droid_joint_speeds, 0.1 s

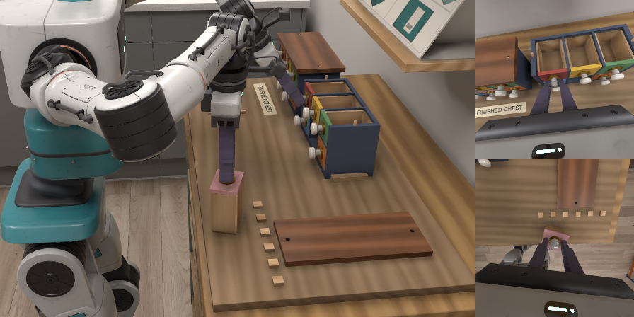R joints 118 64 -102 130 108 -92 -105, 331 -246 143, 0 0 -100, -17 -99 0, 35. L joints 97 31 -95 113 -120 82 -95, 537 93 121, 58 0 -82, 1 -100 0, 24. Torso joints 391. Base. Camera 225 -1178 724, 11 85 -51, 99 -12 2

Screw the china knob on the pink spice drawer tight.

[0.09, -0.02, -0.07, 0.00, 0.02, 0.03, -1.87, 1.00, 0.01, 0.00, 0.01, 0.00, 0.01, 0.00, -0.01, 1.00, -0.006, 0.000, 0.000, 0.00]
